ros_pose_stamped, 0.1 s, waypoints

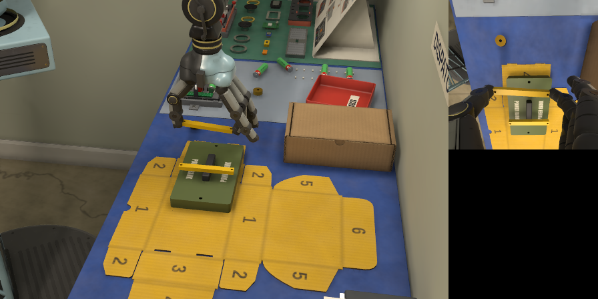R 453 -301 906, 0 0 -100, 80 -60 0, 108, tips 0 -69 176, 30 94 176, 0 62 178, -30 104 173. Base. Camera 18 -1348 1610, 34 75 -57, 91 -41 0
pose: {position: {x: 0.4526, y: -0.3010, z: 0.9056}, orientation: {x: 0.894, y: 0.448, z: 0.001, w: 0.000}}
gripper: {position: 0.1079}
thumb: {thumb_x: 0.0000, thumb_y: -0.0694, thumb_z: 0.1763}
index: {index_x: 0.0303, index_y: 0.0941, index_z: 0.1760}
middle: {middle_x: 0.0000, middle_y: 0.0618, middle_z: 0.1780}
ring: {ring_x: -0.0303, ring_y: 0.1038, ring_z: 0.1730}
base: {forward: 0.0000, left: 0.0000, turn_left: 0.000}

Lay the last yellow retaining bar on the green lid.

pose: {position: {x: 0.4420, y: -0.3332, z: 0.9059}, orientation: {x: 0.897, y: 0.442, z: -0.001, w: 0.003}}
gripper: {position: 0.0939}
thumb: {thumb_x: 0.0000, thumb_y: -0.0448, thumb_z: 0.1767}
index: {index_x: 0.0303, index_y: 0.0942, index_z: 0.1759}
middle: {middle_x: 0.0000, middle_y: 0.0252, middle_z: 0.1742}
ring: {ring_x: -0.0303, ring_y: 0.1084, ring_z: 0.1699}
base: {forward: 0.0007, left: 0.0000, turn_left: 0.000}
